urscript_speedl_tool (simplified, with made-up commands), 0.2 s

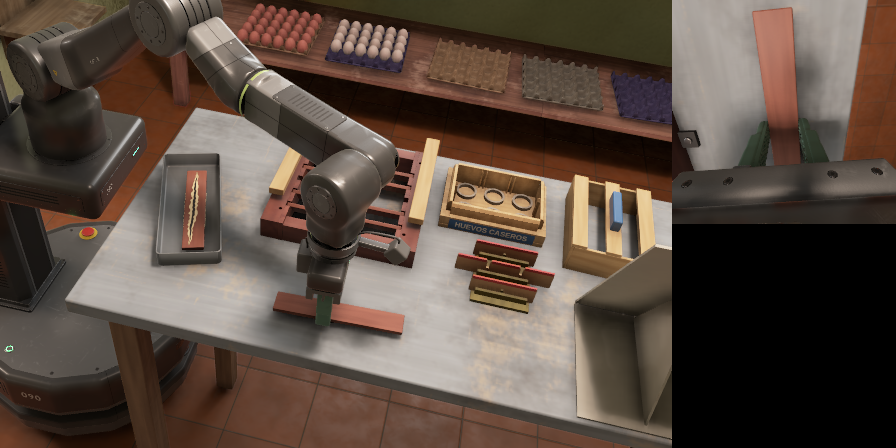R 46 788 661, 0 100 0, -17 0 -98, 33. Base. Camera 808, 5 69 73, 100 -8 0

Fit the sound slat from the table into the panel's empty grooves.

speedl(in_tool([0.000, 0.000, -0.161, 0.00, 0.00, 0.00]), a=5)
rq_move(192)
set_base([0.000, 0.000, 0.00])
